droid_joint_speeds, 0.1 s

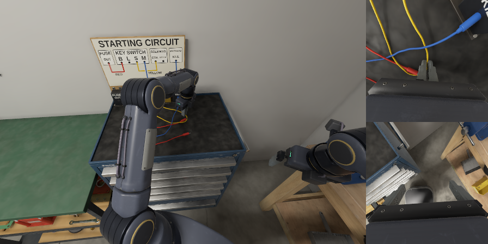R joints -8 -6 17 114 -27 63 31, 375 -176 148, 34 0 -94, 0 -100 0, 110. L joints -5 43 -12 63 -19 72 79, 597 288 19, 2 10 -99, 97 -23 0, 3. Torso joints 503. Base. Head 25 45. Camera 46 35 559, 64 30 -71, 43 -90 0

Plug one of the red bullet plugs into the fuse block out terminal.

[0.00, 0.00, 0.00, 0.00, 0.00, 0.00, 0.00, 0.00, -0.01, 0.28, -0.08, -0.75, 0.14, 0.52, 0.37, 1.00, 0.000, 0.000, 0.000, 0.00, 0.00, 0.00]
